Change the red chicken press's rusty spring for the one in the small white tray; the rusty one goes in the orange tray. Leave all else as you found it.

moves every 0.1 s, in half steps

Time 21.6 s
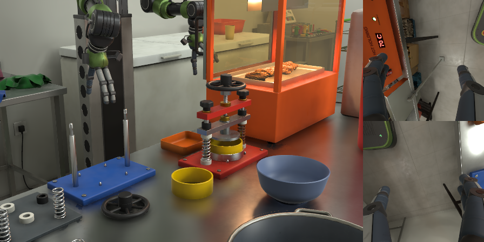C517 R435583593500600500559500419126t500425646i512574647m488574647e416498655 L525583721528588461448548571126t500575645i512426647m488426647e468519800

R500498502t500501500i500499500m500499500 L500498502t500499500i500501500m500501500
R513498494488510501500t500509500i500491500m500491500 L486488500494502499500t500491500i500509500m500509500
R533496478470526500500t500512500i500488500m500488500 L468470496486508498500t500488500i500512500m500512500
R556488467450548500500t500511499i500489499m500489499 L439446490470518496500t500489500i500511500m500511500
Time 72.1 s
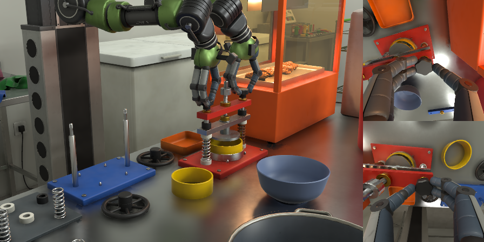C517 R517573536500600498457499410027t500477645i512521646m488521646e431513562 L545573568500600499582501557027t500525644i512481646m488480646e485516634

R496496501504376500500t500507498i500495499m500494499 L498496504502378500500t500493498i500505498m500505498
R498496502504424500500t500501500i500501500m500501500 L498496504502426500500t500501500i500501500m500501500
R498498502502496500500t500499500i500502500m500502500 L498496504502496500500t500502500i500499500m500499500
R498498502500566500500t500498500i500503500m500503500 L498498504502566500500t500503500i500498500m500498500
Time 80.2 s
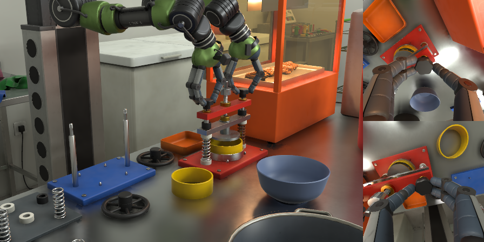C517 R517573536499600499429498429027t500477645i512521646m488521646e428515564 L545573567499600499596501527028t500525645i512480646m488480646e483518637

R498492502502350498500 L498492502502350500500t500489497m500507498
R498492504504376500500 L498492504502378500500t500490497m500506498
R498492504504424500500 L500492504502426500500i500509497m500507498
R498494504502468502500 Lt500488497i500510497m500508498
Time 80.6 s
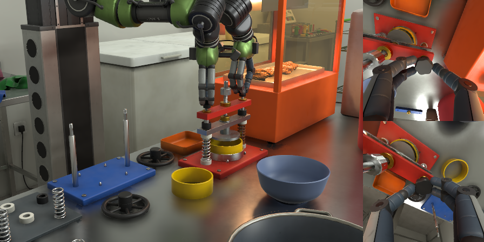C517 R517572536501600500496500400027t500477645i512521646m488521646e439508558 L545572568500600499553500585028t500525645i512480647m488480646e490512627

Lt500491497i500508497m500506498
hold
L498498502500500500500
Li500509497m500507498
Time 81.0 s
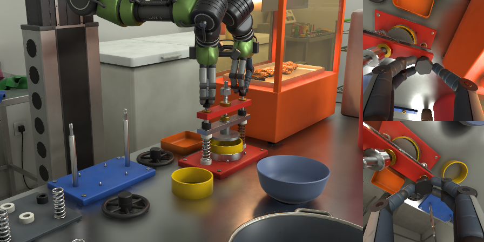C517 R517572536500600500500500400027t500477645i512521646m488521646e440507558 L545572568500600500550500587028t500525645i512479646m488480646e490512626

hold
hold
hold
R498500502
hold
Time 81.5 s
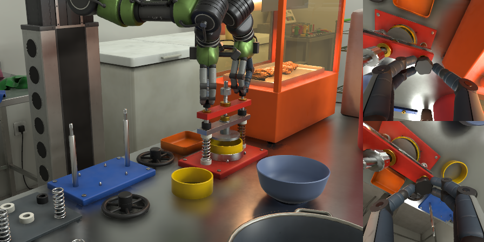C517 R517572536500600500500500400027t500477645i512521646m488521646e440507558 L545572568500600500550500587028t500525644i512479646m488480646e490512626

hold
hold
R498482502 L498482502500502500500
R496466501500502500500 L500466502500506500500
R489456495500506500500 L499462508500518500500
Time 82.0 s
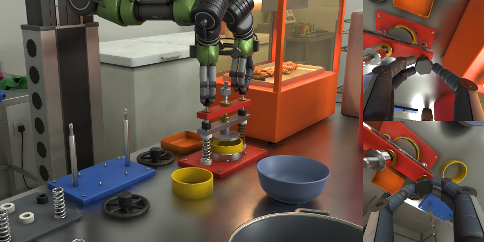C517 R517570536500600500499500400027t500477645i512521646m488521646e440507558 L545570568500600500551500586028t500525644i512479646m488480646e490512626

R477464487500514500500 L498470516500530500500
R461486473500520500500 L491488527500538500500
R444514463500526500500 L482500532500542498500
R432542449500528500500 L471514539500544498500
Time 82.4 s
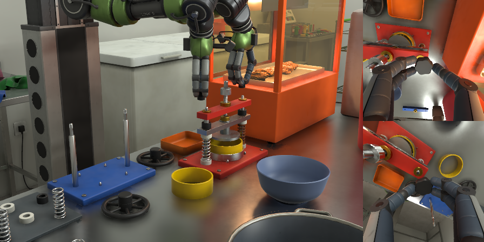C517 R512567532500600500489500401027t500477645i512521646m488521646e434510558 L544567571500600500567500574028t500525644i512479646m488480646e487515632

R424566446500530500500 L462522544500546498500
R424580444500528500500 L454530551500544500500
R426588447500526500500 L447536554500544500500
R432594449498526500500 L440544559500544500500
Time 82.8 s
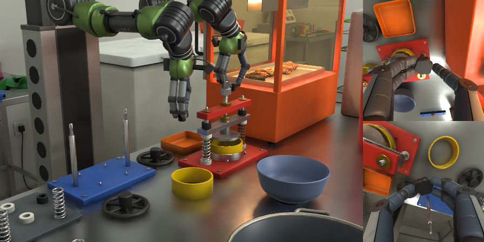C517 R499579522500600500472500404027t500477645i512521646m488521646e425514557 L537572579500600500584500553028t500525644i512479646m488480646e478520644

R435598454498524500500 L434552564500544500500
R441602458498524500500 L429562570500544500500
R444604461500522500500 L427570572498542500500
R454604468500522500500 L429580572498538500500
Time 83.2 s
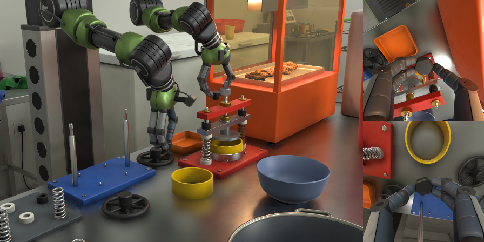C517 R489597514500600500458500409027t500477645i512521646m488521646e421515555 L526582590500600500596500529028t500525644i512479646m488480646e468523662

R467598476498518500500 L433586572500534500500
R480582485498514500500 L441592569500532500500
R491566495 L448596564500528500500
R496544500 L459600555500524502500
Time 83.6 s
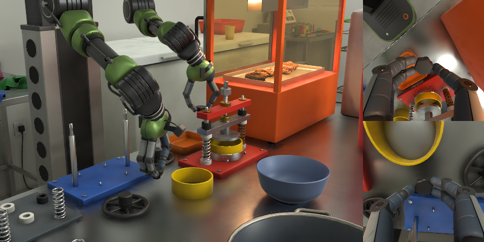C517 R484612511500600500451500413027t500477645i512521646m488521646e425511548 L516595601501600500599499512028t500525644i512479646m488480646e461522676

R500530502 L468596546498518502500
L480582532498512500500
R500506502t500514496m500488496 L488566519498508500500t500490498i500511497m500509497
L495546505t500488497i500512496m500510497
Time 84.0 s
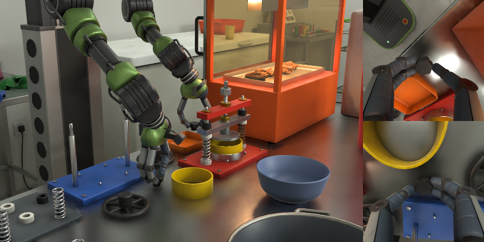C517 R484617511500600500450500413027t500477644i512521646m488521646e428509545 L511613608500600499600500501028t500525645i512480646m488480646e459521679

Rt500510497i500492497m500491497 L498532502500502500500t500493499i500508498m500506498
Rt500504499i500497499m500497499 L500516500t500497499i500502499m500502499
Rt500499500i500501500m500501500 Lt500500499i500499500m500499500
Rt500498500i500502500m500502500 Lt500502499i500497500m500497500
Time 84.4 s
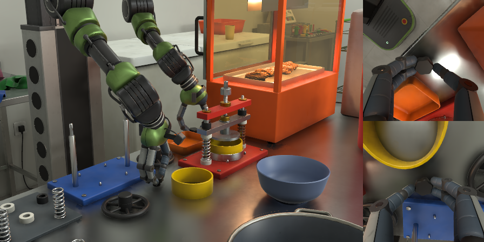C517 R484617511500600500450500413028t500476645i512522646m488521646e428508545 L511617608500600499600500500029t500526645i512479646m488480646e460522678

R498500502t500497500i500503500m500503500 Lt500503500i500496500m500496500
Ri500503500m500503500
Rt500498500 Li500496500m500495500
Ri500503500m500503500 Lt500500501i500496500
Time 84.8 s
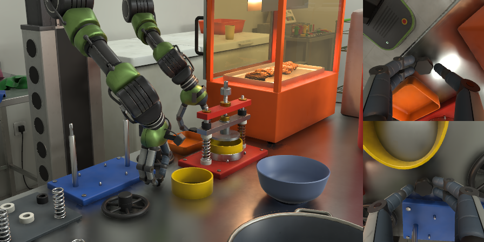C517 R484617511500600500450500413035t500473645i512525646m488525646e428509545 L511617608500600500600500500036t500528645i512475646m488475646e460522678

Ri500502501
Rt500499501i500502501m500502501
Lt500501500
Lm500499501
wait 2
R500474500499494496500t500497500i500503500m500503500 L498474500498500498500t500505500i500495500m500495500
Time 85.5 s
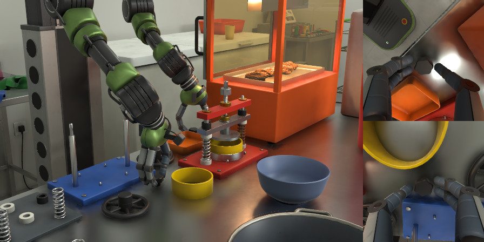C517 R484617511500600500450500413039t500471646i512528647m488528647e428509545 L511617608500600500600500500040t500529645i512472646m488472647e460522678

R500452500495480493500 L499448494497502496500
R498444500489448489500t500497500i500503500 L500416470491510489500
R496450501482416486500 L503396442486516484500
R494460501478392485500 L512382415484524482500
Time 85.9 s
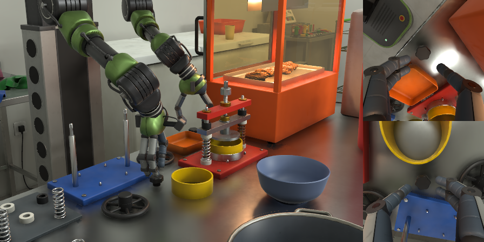C517 R484609510506600495473497404045t500468646i512531647m488530647e423513551 L511605604505600495600495495050t500534645i512467646m488467647e459521682

R493464505477382491500 L522378400488526484500
R489464509476380497500 L533376391492530487500
R486462514475380503500 L540376390495530489500
R484458518475382505500 L545376393499532492500
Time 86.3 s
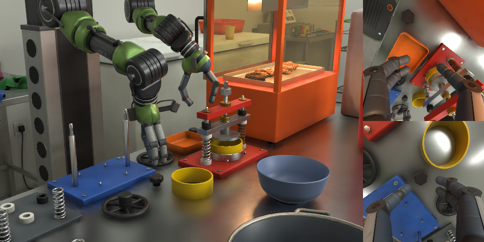C517 R483603511517598489542483411046t500468646i512531647m488530647e421515556 L516584585512599488597486479050t500534645i512467646m488467647e462522676

R481454522475382509500 L549376395501534492500
R481450524474382511500 L553378396505538495500
R479446526476382513500 L553384394508542499500
R479442526476382515500 L551404395514544504500
